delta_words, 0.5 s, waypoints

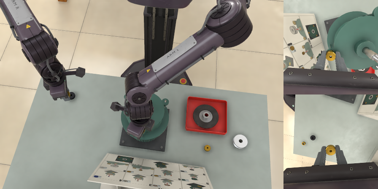R -294 896 426, 0 100 0, 19 0 -98, 24. L -19 949 307, 0 100 0, 45 0 90, 24. Base. Camera 1178, -2 90 43, 100 2 0

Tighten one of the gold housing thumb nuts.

R right 0 close 12 L right 0 cw 41 open 15 B500500500
